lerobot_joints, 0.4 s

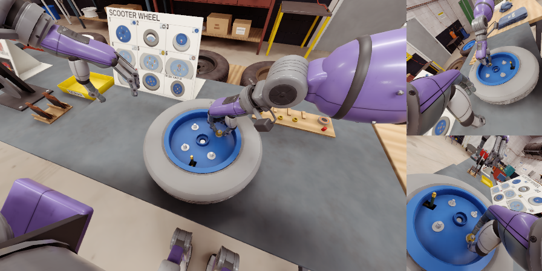R joints 134 27 -111 112 89 -36 7, 440 60 73, 1 -1 -100, 20 98 -1, 9, tips 14 30 124, 16 63 124, 6 45 63, -10 43 56. L joints 149 99 -96 125 112 -75 -22, 373 317 197, 0 0 -100, -64 76 0, 60, tips 15 -9 124, 21 -85 125, 4 -84 125, -12 -85 122. Torso joints 342. Base. Head 19 55. Camera 179 24 411, 55 19 -81, 33 -94 0
{"right_j1.pos": 134.3, "right_j2.pos": 27.4, "right_j3.pos": -110.7, "right_j4.pos": 112.4, "right_j5.pos": 89.4, "right_j6.pos": -35.7, "right_j7.pos": 6.9, "right_grip.pos": 9, "right_thumb_x.pos": 14.5, "right_thumb_y.pos": 30.1, "right_thumb_z.pos": 123.5, "right_index_x.pos": 15.7, "right_index_y.pos": 62.6, "right_index_z.pos": 124.3, "right_middle_x.pos": 6.3, "right_middle_y.pos": 44.9, "right_middle_z.pos": 62.7, "right_ring_x.pos": -9.9, "right_ring_y.pos": 42.6, "right_ring_z.pos": 55.8, "left_j1.pos": 149.1, "left_j2.pos": 99.1, "left_j3.pos": -96.0, "left_j4.pos": 124.8, "left_j5.pos": 112.4, "left_j6.pos": -74.7, "left_j7.pos": -22.0, "left_grip.pos": 63, "left_thumb_x.pos": 15.2, "left_thumb_y.pos": -9.3, "left_thumb_z.pos": 124.1, "left_index_x.pos": 21.0, "left_index_y.pos": -84.5, "left_index_z.pos": 125.0, "left_middle_x.pos": 3.9, "left_middle_y.pos": -84.4, "left_middle_z.pos": 125.2, "left_ring_x.pos": -12.5, "left_ring_y.pos": -84.6, "left_ring_z.pos": 121.7, "t1.pos": 342.0, "forward.pos": 0.0, "left.pos": 0.0, "turn_left.pos": 0.0, "pan.pos": 19.1, "tilt.pos": 54.5}

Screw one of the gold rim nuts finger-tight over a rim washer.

{"right_j1.pos": 132.9, "right_j2.pos": 27.8, "right_j3.pos": -109.2, "right_j4.pos": 110.5, "right_j5.pos": 95.7, "right_j6.pos": -36.5, "right_j7.pos": -3.4, "right_grip.pos": 10, "right_thumb_x.pos": 14.6, "right_thumb_y.pos": 28.8, "right_thumb_z.pos": 124.1, "right_index_x.pos": 15.7, "right_index_y.pos": 62.2, "right_index_z.pos": 123.9, "right_middle_x.pos": 6.3, "right_middle_y.pos": 44.9, "right_middle_z.pos": 63.7, "right_ring_x.pos": -9.9, "right_ring_y.pos": 42.6, "right_ring_z.pos": 56.7, "left_j1.pos": 149.2, "left_j2.pos": 99.1, "left_j3.pos": -96.0, "left_j4.pos": 124.8, "left_j5.pos": 112.4, "left_j6.pos": -74.7, "left_j7.pos": -22.0, "left_grip.pos": 63, "left_thumb_x.pos": 15.2, "left_thumb_y.pos": -9.2, "left_thumb_z.pos": 124.0, "left_index_x.pos": 21.0, "left_index_y.pos": -84.7, "left_index_z.pos": 125.0, "left_middle_x.pos": 3.9, "left_middle_y.pos": -84.5, "left_middle_z.pos": 125.2, "left_ring_x.pos": -12.5, "left_ring_y.pos": -84.1, "left_ring_z.pos": 121.7, "t1.pos": 341.9, "forward.pos": 0.0, "left.pos": 0.0, "turn_left.pos": 0.0, "pan.pos": 19.1, "tilt.pos": 54.5}
